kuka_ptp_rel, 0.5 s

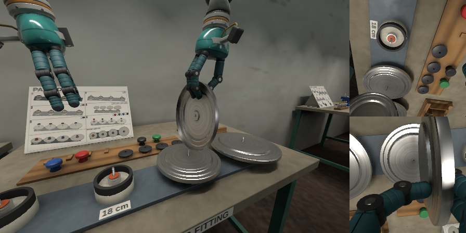R joints 133 74 -120 100 123 -71 -51, 470 -253 243, 0 8 -100, 1 100 8, 0, tips 0 16 130, 12 31 148, -12 32 148. L joints 100 44 -65 78 -80 90 64, 541 60 235, 1 -20 -98, 99 13 -1, 126, tips 0 75 145, 12 -74 147, -12 -74 147. Torso joints 469. Base. Head -24 14. Camera 193 -37 261, 89 -39 -24, -40 -92 0

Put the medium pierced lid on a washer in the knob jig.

R: PTP_REL {A1 0.00, A2 0.07, A3 -0.01, A4 0.02, A5 -0.01, A6 0.00, A7 -0.04}
L: PTP_REL {A1 0.03, A2 -0.05, A3 -0.01, A4 -0.01, A5 -0.01, A6 0.01, A7 0.05}
SET_base({forward -36.8, left 66.0, turn_left 0.00})
